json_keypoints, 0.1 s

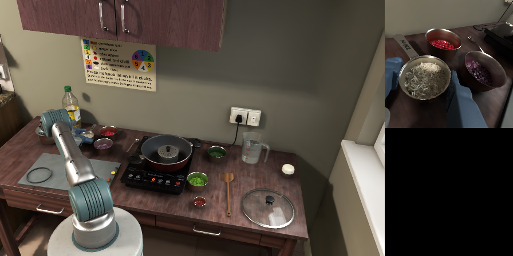R 761 25 38, 21 -80 -57, -97 -25 0, 82. Base. Camera -858 -83 1142, 81 -24 -54, -26 -97 5
{"arm": {"points": [736.0, 120.7, 105.9, 810.5, 37.9, 38.1, 711.6, 12.0, 38.1]}, "base": [0.0, 0.0, 0.000]}

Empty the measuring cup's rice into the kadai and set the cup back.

{"arm": {"points": [736.2, 120.7, 105.8, 800.7, 35.3, 37.9, 721.6, 14.6, 38.0]}, "base": [0.1, -0.2, 0.000]}
